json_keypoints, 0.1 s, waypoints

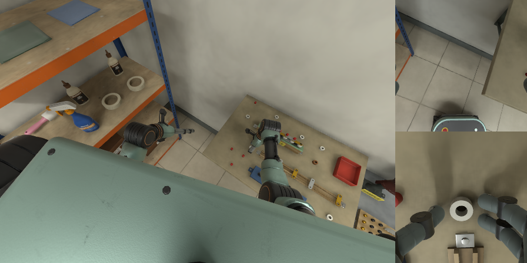R 504 -195 882, 0 0 -100, 94 -34 0, 34, tips 0 -26 146, 12 25 146, -12 25 146. L 393 205 1095, 60 -17 -78, -2 -98 20, 126, tips 0 75 145, 12 -74 147, -12 -74 147. Base. Camera 113 19 1687, 44 13 -89, 29 -96 0
{"right": {"points": [504.5, -194.9, 1001.9, 478.9, -185.5, 882.0, 529.5, -203.5, 881.8], "thumb": [0.0, -25.8, 145.6], "index": [11.5, 25.1, 146.4], "middle": [-11.5, 24.9, 146.4]}, "left": {"points": [321.5, 225.3, 1188.5, 392.1, 133.1, 1109.4, 394.8, 276.2, 1080.0], "thumb": [0.0, 75.1, 145.4], "index": [11.5, -74.1, 146.5], "middle": [-11.5, -74.1, 146.5]}, "base": [0.0, 0.0, 0.000]}

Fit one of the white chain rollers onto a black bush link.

{"right": {"points": [503.3, -195.1, 996.6, 477.7, -185.7, 876.7, 528.4, -203.7, 876.5], "thumb": [0.0, -25.5, 145.3], "index": [11.5, 25.0, 146.6], "middle": [-11.5, 25.2, 146.5]}, "left": {"points": [321.2, 224.1, 1189.1, 391.4, 132.2, 1109.4, 394.4, 275.4, 1080.7]}, "base": [0.0, -0.3, 0.000]}
